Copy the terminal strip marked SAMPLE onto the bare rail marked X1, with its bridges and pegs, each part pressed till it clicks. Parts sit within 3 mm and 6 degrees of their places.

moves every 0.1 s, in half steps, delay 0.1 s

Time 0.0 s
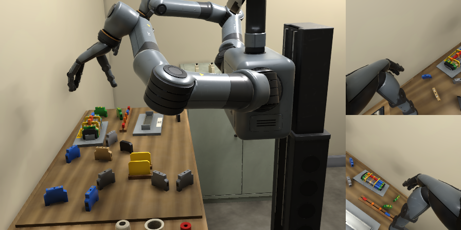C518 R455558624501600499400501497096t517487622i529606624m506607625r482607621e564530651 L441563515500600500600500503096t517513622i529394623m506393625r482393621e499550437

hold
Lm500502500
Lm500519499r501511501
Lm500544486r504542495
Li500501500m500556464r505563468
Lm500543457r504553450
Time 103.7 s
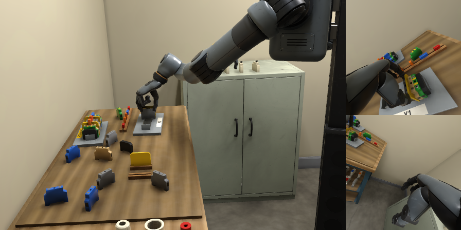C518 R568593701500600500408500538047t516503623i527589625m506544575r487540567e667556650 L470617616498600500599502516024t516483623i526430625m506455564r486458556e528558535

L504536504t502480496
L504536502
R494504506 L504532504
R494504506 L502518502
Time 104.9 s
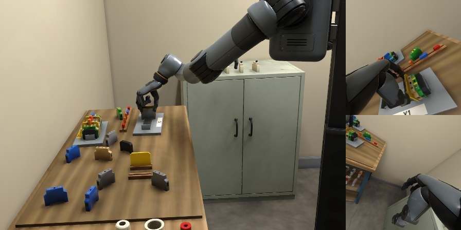C518 R568593702500600500408500539047t516503623i527589625m506544575r487540567e667556650 L470617616498600500599502516025t515483623i526429625m506455564r486458556e527558535

L498448486500498500500t500501500i500499500
L493444450500490500500t500502500i500498500
L489462412500484498500t501505500i501492500m500501504r500501503e481508428
L483478394500480498500t501510500i501487500m500500506r500501505e485512416
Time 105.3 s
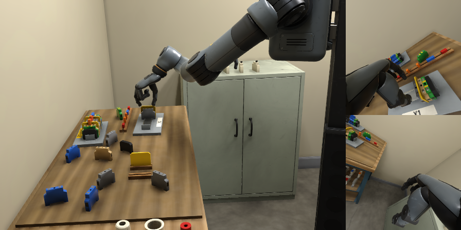C518 R568594702500600500408500539047t516503623i527589625m506544575r487540567e667556650 L469607606499600500598501522029t515486623i526426625m506455564r487458557e524558525

L481486390500478498500t501513500i501484500m500500506r500501505e493514418
L481492390498478500500t501509500m500500506r500501506e501514420
L483494390498478500500m500501505r500501505e505510422
L483496388498478498500m500501504r500501504e509506424
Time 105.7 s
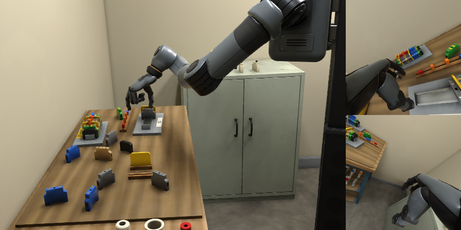C518 R568594702500600500408500538047t516503623i527589625m506544575r487540567e667556650 L465605580499600500592501539047t516497623i527410625m506456573r487460565e524561507

L483496388498478498500e513504426
L483498390500478500500r500500501e515502430
L483498390500478500500m500500501e517500430
L481500390498478500500e519496434
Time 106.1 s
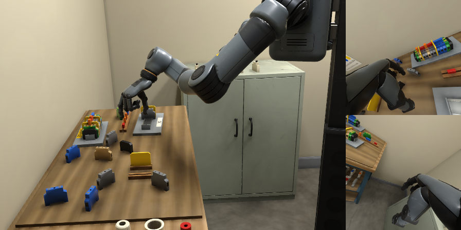C518 R568593702500600500408500538047t516503623i527589625m506544575r487540567e667556650 L462604559499600500586501552048t516497623i527410625m506456574r487460566e527562491

L481500392498480500500e519494438
L483502392500480500500e521492440
L483502390500478498500e523490442
L483504390500478498500e523488446
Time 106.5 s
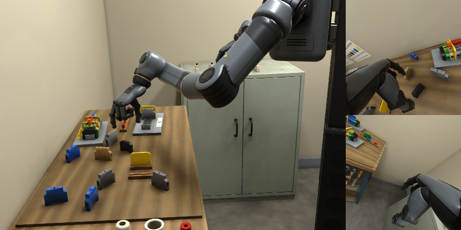C518 R568593702500600500408500538047t516503623i527589625m506544575r487540567e667556650 L458605536500600500577500564048t516497623i527410625m506456575r487460566e532560478

L483504392498478500500e523486450
L483506392498478500500e523486452
L483508392500478500500e522486456
L483510392500480500500e522486460
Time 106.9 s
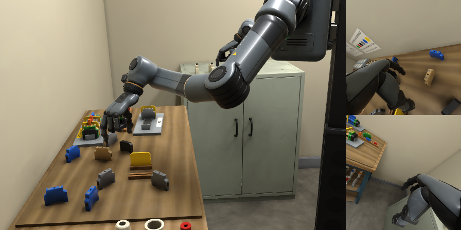C518 R568594702500600500408500538047t516503623i527589625m506544575r487540567e667556650 L454606510500600500564500577048t516497623i527410625m506456575r487460566e537557468

L483512392498480500500e520484464
L483518394498480500500e516486470
L485522402500480500500
L489524424500484500500
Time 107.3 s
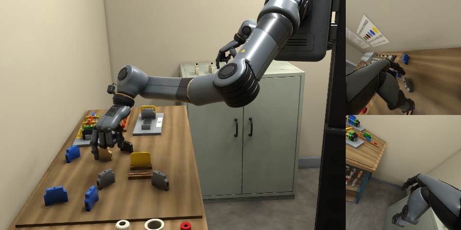C518 R568593702500600500408500538047t516503623i527589625m506544575r487540567e667556650 L450610488500600500552500586048t516497623i527410625m506456575r487460566e540554461

L493524452500490500500
L496516478
hold
hold
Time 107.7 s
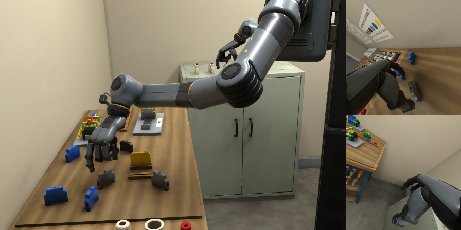C518 R568593702500600500408500538047t516503623i527589625m506544575r487540567e667556650 L449613483500600500549500587048t516497623i527410625m506456575r487460566e541554460

hold
hold
L500516500t501496500i500503500
L500530500500500502500t500494500i499505500
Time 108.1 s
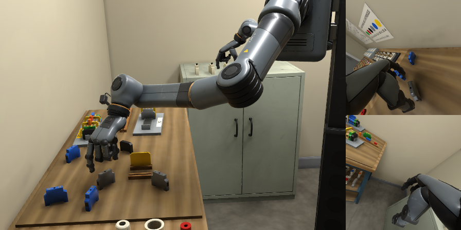C518 R568593702500600500408500538047t516503623i527589625m506544575r487540567e667556650 L450614483500600500549500587047t517497623i527410625m506456575r487460566e541555461

L500534502t500494500
L500528500t500495500i500505500
L500516500t500496500i499505500
Lt500496500i500505500
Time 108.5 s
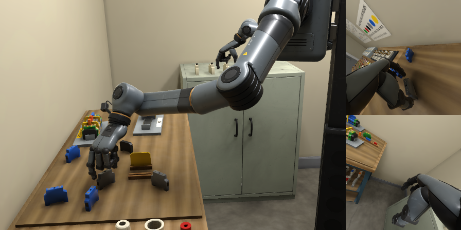C518 R568594702500600500408500538047t516503623i527589625m506544575r487540567e667556650 L449620484499600500549500587037t517490623i527417625m506456575r487460566e542557462

Lt500496500i500505500
Li500505500
Lt500497500i500505500
Lt500497500i500505500
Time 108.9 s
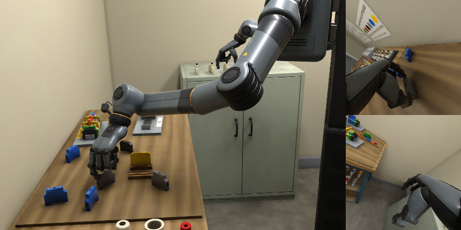C518 R568594702500600500408500538047t516503623i527589625m506544575r487540567e667556650 L449620484499600500549500587030t517486623i526423625m506456575r487460566e542557462

Lt500496500i500505500
Lt500496500i500505500
Lt500496500i500505500
Lt500494500i499506499m500500499
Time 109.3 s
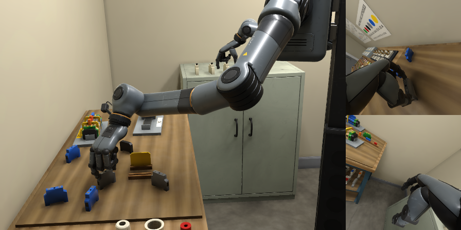C518 R568594702500600500408500538047t516503623i527589625m506544575r487540567e667556650 L449620484499600500549500587026t517484623i526427625m506456575r487460566e542557462

Lt501487499i499513497m500500497r500500497
Lt502480496i499519494
Lm500500497r500500497
Lt503479496i498520495m500500497r500500497
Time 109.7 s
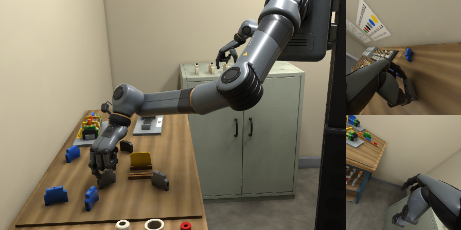C518 R568594702500600500408500538047t516503623i527589625m506544575r487540567e667556650 L449620484499600500549500587023t515482623i526429625m506456572r487460564e542557462

Lm500500497r500500497
Lm500500497r500500497
L500498500i498520494m500500497r500500497
L500482500
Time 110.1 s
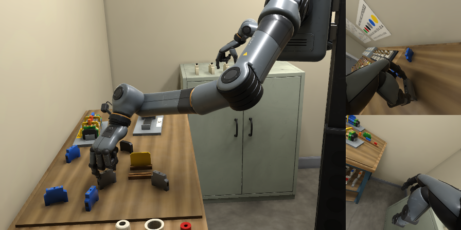C518 R568594702500600500408500538047t516503623i527589625m506544575r487540567e667556650 L449620484499600500549500587023t515482623i526429625m506456568r487460560e542557462

L500464500m500500497r500499498
L500444500e496478484
L502430498t505479496m500500497r500499498e496472480
L500420498
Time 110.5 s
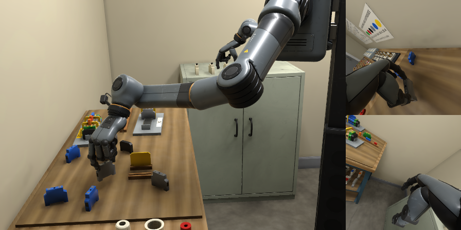C518 R568593702500600500408500538047t516503623i527589625m506544575r487540567e667556650 L450609484499600500549500587023t515483623i526429625m506456565r487459558e541553459

L500422500
L500436502m500499499r500498499
L500454500
L500476500
